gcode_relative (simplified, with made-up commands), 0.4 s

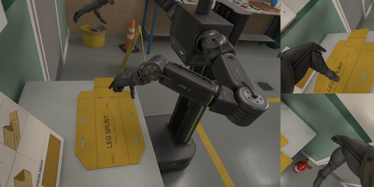R 553 -131 1080, 0 0 -100, 100 0 0, 81, tips 12 -32 89, 18 110 90, 3 111 91, -11 111 88, -26 104 71. L 465 259 973, 5 -10 -99, -84 54 -10, 61, tips 13 11 103, 13 -89 104, 5 -37 62, -8 -34 56, -18 -33 50. Base. Camera 607 810 1460, -29 -71 -65, -96 25 15

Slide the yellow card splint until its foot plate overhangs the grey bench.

T1 G91 G1 X0.0 Y-0.3 Z-0.1
T2 G91 G1 X0.4 Y-89.6 Z-35.1 A9.7 B-5.8 C-24.2 S60.7
